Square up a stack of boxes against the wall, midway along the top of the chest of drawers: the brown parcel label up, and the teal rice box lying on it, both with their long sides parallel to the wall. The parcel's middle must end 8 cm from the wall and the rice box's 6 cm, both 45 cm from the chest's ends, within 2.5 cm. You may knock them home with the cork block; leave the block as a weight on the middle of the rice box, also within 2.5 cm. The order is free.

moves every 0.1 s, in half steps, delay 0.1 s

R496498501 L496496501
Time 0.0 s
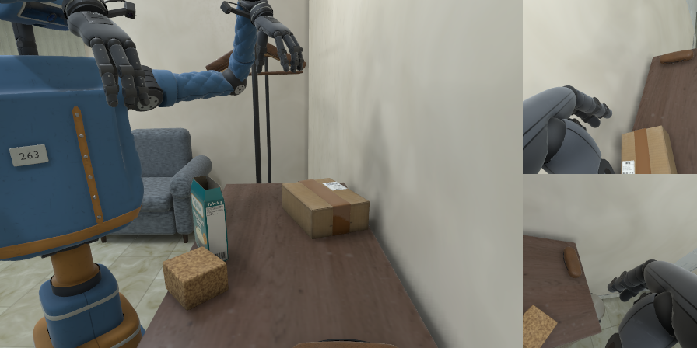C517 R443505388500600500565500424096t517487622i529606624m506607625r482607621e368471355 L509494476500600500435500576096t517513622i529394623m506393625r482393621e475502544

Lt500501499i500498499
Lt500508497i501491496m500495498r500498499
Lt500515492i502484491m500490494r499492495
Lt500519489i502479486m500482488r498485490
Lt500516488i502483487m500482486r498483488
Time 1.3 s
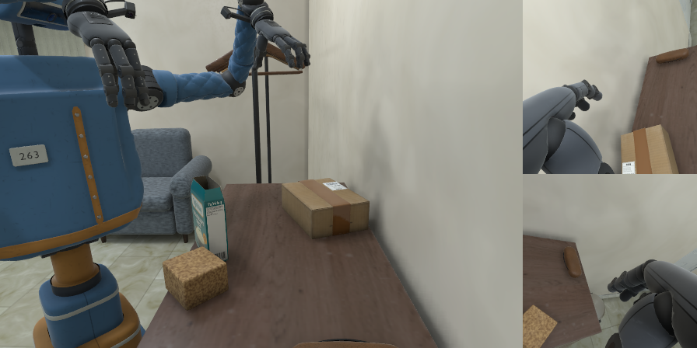C517 R442505388500600500565500424096t517487622i529606624m506607625r482607621e368471355 L509497477503600501440501580096t517537606i532370606m506369607r480369604e474504546

L502588512503550481500
L502590512503550479500
L502590512503552479500
L502592514503552479500
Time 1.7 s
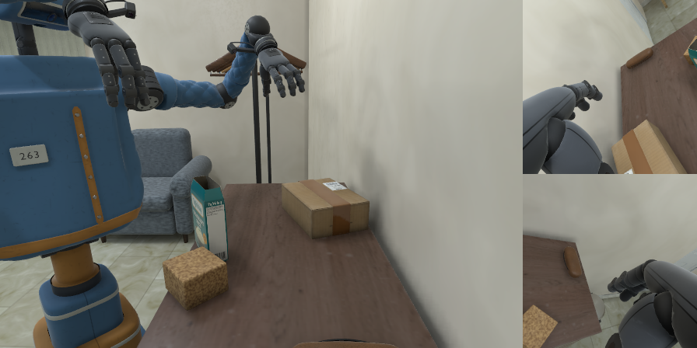C517 R443505388500600500565500424096t517487622i529606624m506607625r482607621e368471355 L511519479519598500477505597096t517537606i532370606m506369607r479369604e463518555

L502592514503552479500
L502590514503552479500
L504590516505550479500
L504590516505550479500
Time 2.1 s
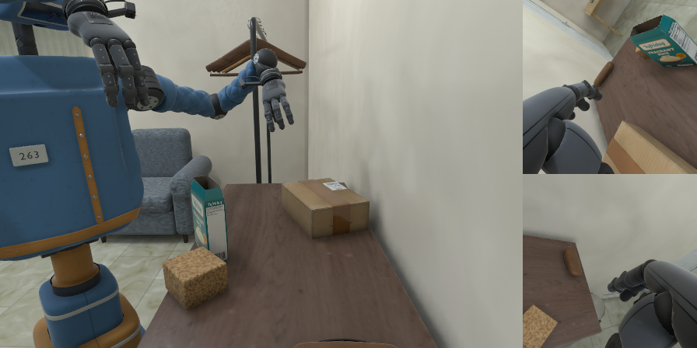C517 R442505388500600500565500424096t517487622i529606624m506607625r482607621e368471355 L512539482532594492518502598096t517537606i532370606m506369607r479369604e455526558

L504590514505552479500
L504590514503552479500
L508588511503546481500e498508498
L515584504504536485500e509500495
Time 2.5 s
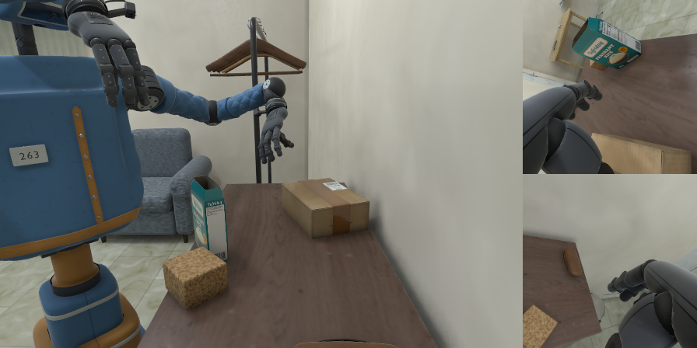C517 R443505388500600500565500424096t517487622i529606624m506607625r482607621e368471355 L514560485541589481553494585096t517537606i532370606m506369607r479369604e453530558

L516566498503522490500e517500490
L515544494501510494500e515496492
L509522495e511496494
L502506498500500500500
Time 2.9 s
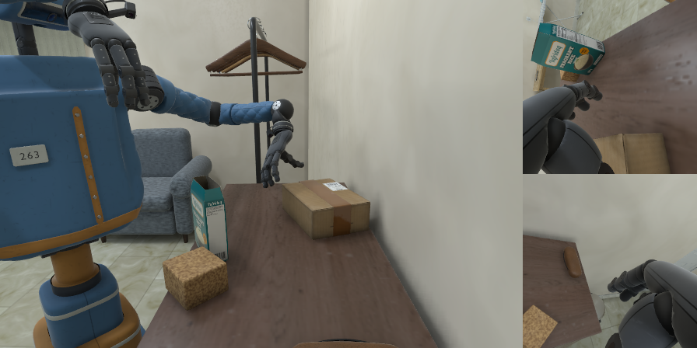C517 R443505388500600500565500424096t517487622i529606624m506607625r482607621e368471355 L518573484543587476564489576096t517537606i532370606m506369607r479369604e455530556

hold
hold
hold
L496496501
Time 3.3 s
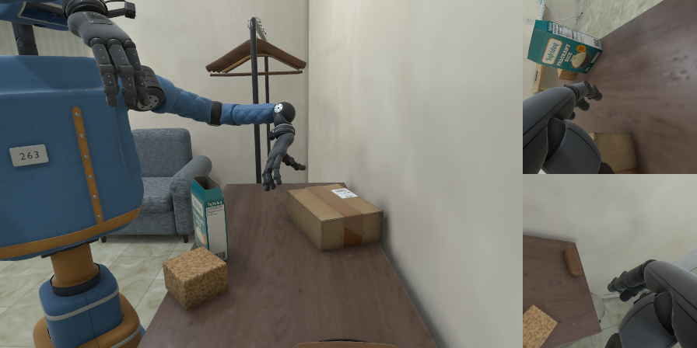C517 R442505388500600500565500424096t517487622i529606624m506607625r482607621e368471355 L519574484543587476564489576096t517537606i532370606m506369607r479369604e456530556

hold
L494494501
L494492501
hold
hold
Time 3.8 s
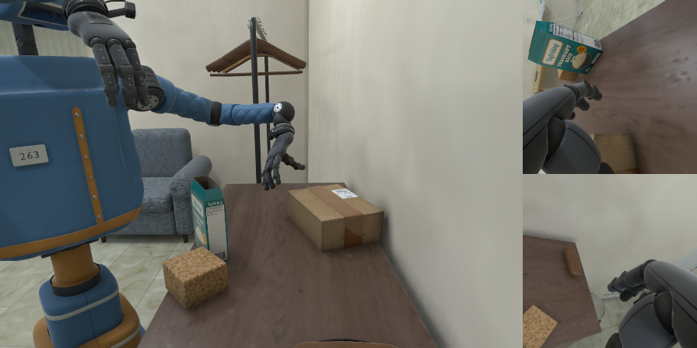C517 R443505388500600500565500424096t517487622i529606624m506607625r482607621e368471355 L518574484543587476564489576096t517537606i532370606m506369607r479369604e455530556

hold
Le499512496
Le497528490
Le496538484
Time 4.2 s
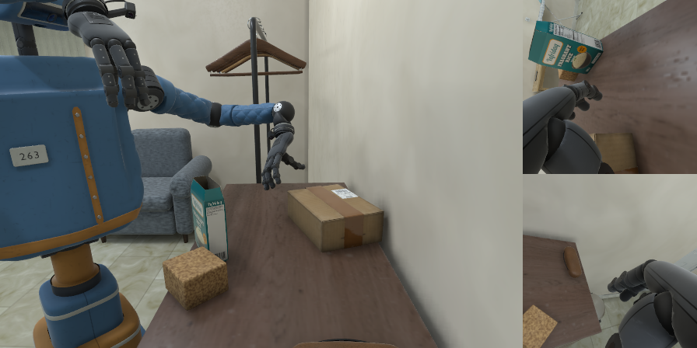C517 R443506388500600500565500424096t517487622i529606624m506607625r482607621e368471355 L518574484543587476564489576096t517537606i532370606m506369607r479369604e455533555

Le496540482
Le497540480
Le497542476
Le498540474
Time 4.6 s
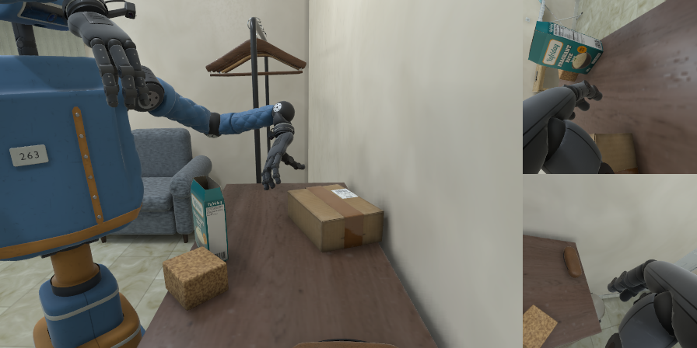C517 R443505388500600500565500424096t517487622i529606624m506607625r482607621e368471355 L518574484543587476564489576096t517537606i532370606m506369607r479369604e454542551

L497496494e502538471
L500498474e512530470
L506498453e526510472
L509500436
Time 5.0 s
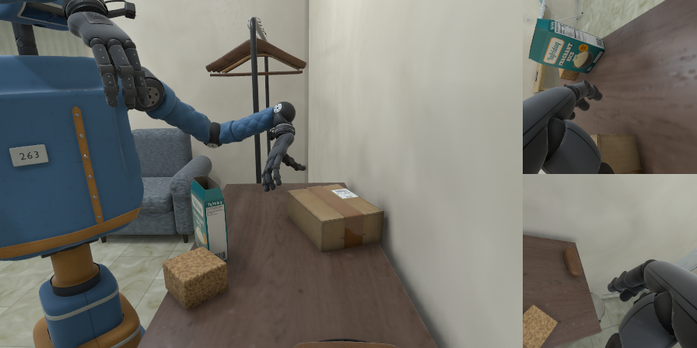C517 R442505388500600500565500424096t517487622i529606624m506607625r482607621e368471355 L519574478543587476564489576096t517537606i532370606m506369607r479369604e456548545

L511508432
L515528447
L518542467
L525538478
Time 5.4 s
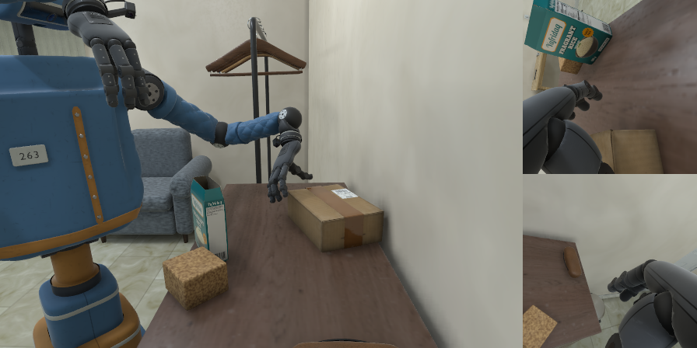C517 R443506388500600500565500424096t517487622i529606624m506607625r482607621e368471355 L523580467543587476564489576096t517537606i532370606m506369607r479369604e463548539

L533524477498502498500
L539510472498514498500
L542502468500526500500
L541498464500534500500
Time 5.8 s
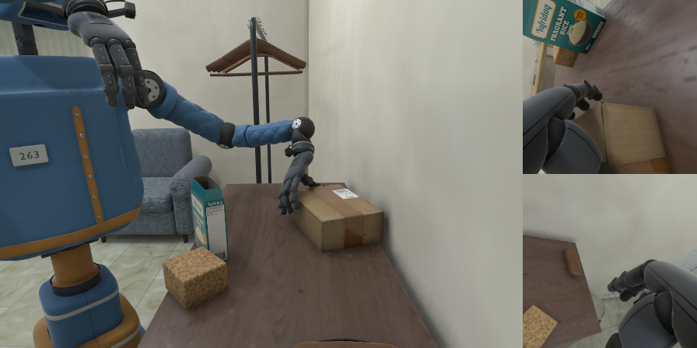C517 R442505388500600500565500424096t517487622i529606624m506607625r482607621e368471355 L531584461541587473569490571096t517537606i532370606m506369607r479369604e468547534

L541496460500538498500
L533494461500532498500
L528494468500520500500
L524494481500510500500e526482452
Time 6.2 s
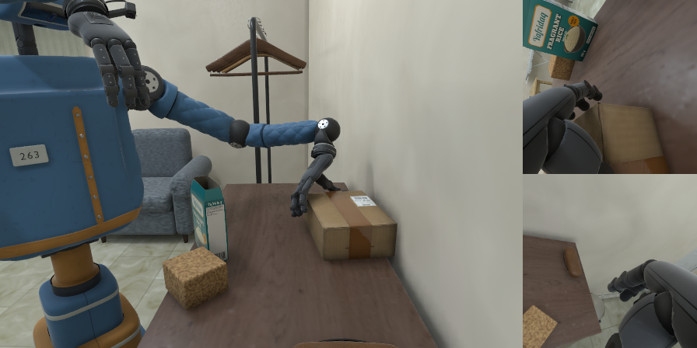C517 R443506388500600500565500424096t517487622i529606624m506607625r482607621e368471355 L540584452532587463585490551096t517537606i532370606m506369607r479369604e481542514

L521494491
L520494499
L518496498
L510496499
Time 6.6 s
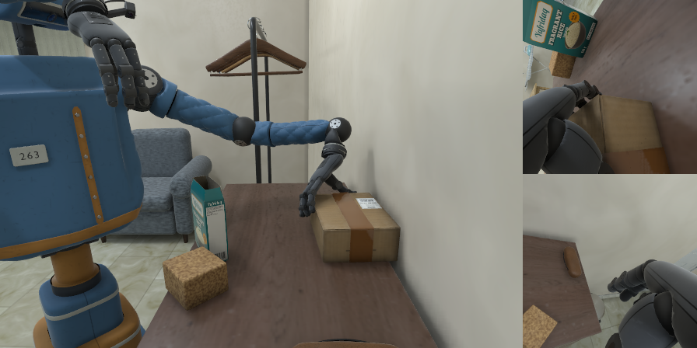C517 R442505388500600500565500424096t517487622i529606624m506607625r482607621e368471355 L545584451532587463586490549096t517537606i532370606m506369607r479368603e484540510

hold
L498498500r500502502
hold
L496496501t500498501i500504503m500502502
L487482510t500494506i499509508m500508507r500502501
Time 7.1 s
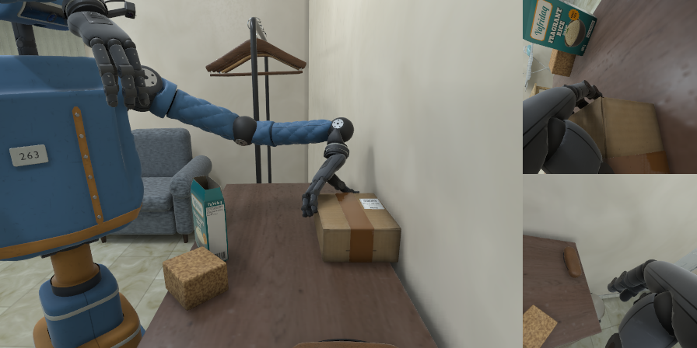C517 R442505388500600500565500424096t517487622i529606624m506607625r482607621e368471355 L546584451532587462586490549096t517537606i532371607m506369608r479368603e485539508

L474466520t500489509i498513510m500512510
L451454527495500497500t500489508i498513509m500512509
L431450526492502497500t500488507i498514509m500513508
L415456516487502496500t500491504i499512507m500512507e454522573
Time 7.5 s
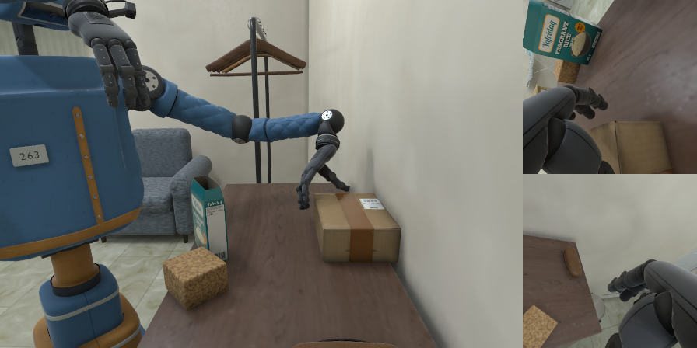C517 R443505388500600500565500424096t517487622i529606624m506607625r482607621e368471355 L537575456533585460586489550096t517524616i530386619m506384619r480370604e480539523

L410468504483502494500t500494503i499513506m500512506e443540558
L403476499481502495500i499513503m500511503e438546551
L393474499481504495500t500498501m500511501e430548546
L385474502481504495500t500497502i500503500m500505500
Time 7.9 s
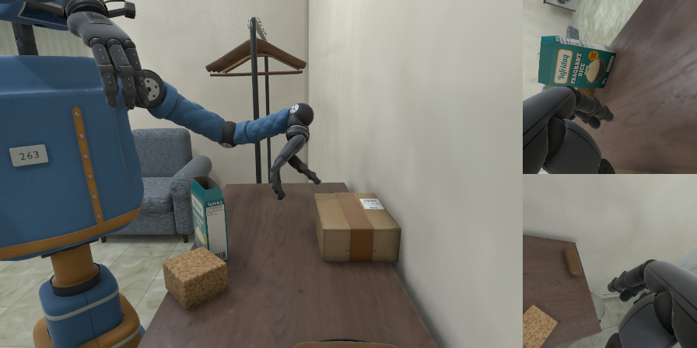C517 R443506388500600500565500424096t517487622i529606624m506607625r482607621e368471355 L519570456537579450586491550096t517518620i528402625m506397625r480370604e470546533

L385472500479504493500t500496502m500503500
L385476498477504493500t500496502e411546528
L385482498477504493500t500492503e403544526
L382492496475504491500t500495501i500501500e387548516
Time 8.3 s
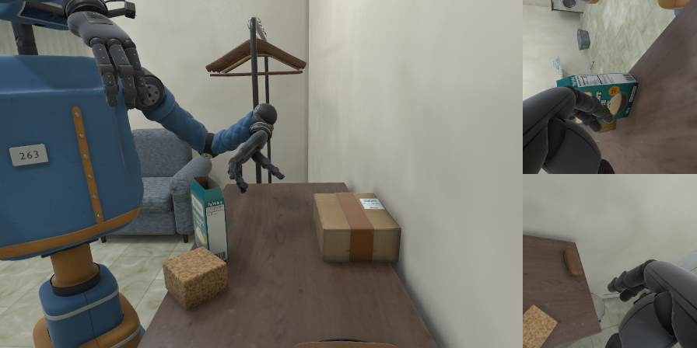C517 R442505388500600500565500424096t517487622i529606624m506607625r482607621e368471355 L494564455540567438587494549095t517513622i528402625m506402625r480370604e451557541

L382504492470504488500t500485504i499509501m500506500r500501501
L386516491466504489500t499498501i500501500m500501500r500504504
L387528489462506487500t500498500i500502500m500501500r501509508
L399536486464506487500t500502499i500496499m500497500r503526514e339510478
